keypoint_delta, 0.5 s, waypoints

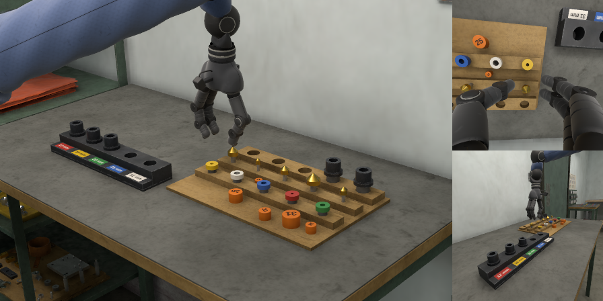R -39 639 1599, -5 100 5, -71 -7 70, 49, tips 0 -36 176, 15 35 178, -15 35 178. Camera 751, -2 39 92, 100 4 0

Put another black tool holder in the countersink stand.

R679501432507499495501501501t500500500i500500500m500501500
